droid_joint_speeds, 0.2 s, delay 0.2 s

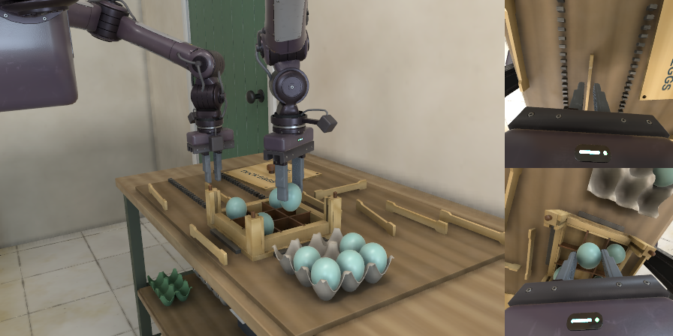R joints 96 26 -120 90 -63 6 42, 496 -124 113, 0 0 -100, -93 -37 0, 44. L joints 83 38 -109 88 -67 -5 47, 486 200 65, 0 0 -100, 100 -6 0, 16. Torso joints 848. Base. Camera -20 -838 416, 50 82 -28, 85 -52 -3

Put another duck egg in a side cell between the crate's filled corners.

[-0.08, -0.58, 0.02, -0.34, -0.03, 0.08, -0.36, 0.67, 0.02, 0.01, 0.01, 0.02, -0.03, 0.01, 0.01, 0.86, -0.012, 0.000, 0.000, 0.00]
